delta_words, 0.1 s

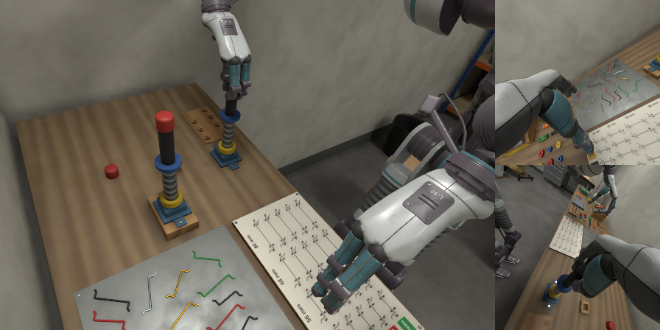R 5 415 697, 0 100 1, 38 1 -92, 17, tips 17 40 152, 34 80 154, 8 75 153. L 203 389 221, 0 100 0, 84 0 55, 119, tips 21 13 152, 30 -130 154, 6 -130 154. Base. Camera 644, 8 69 72, 99 -11 0

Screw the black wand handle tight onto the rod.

R up 1 near 1 tipnear 1 cw 14 close 16t508514496i498492498m501496498 L right 0 tipaway 0 B500500500
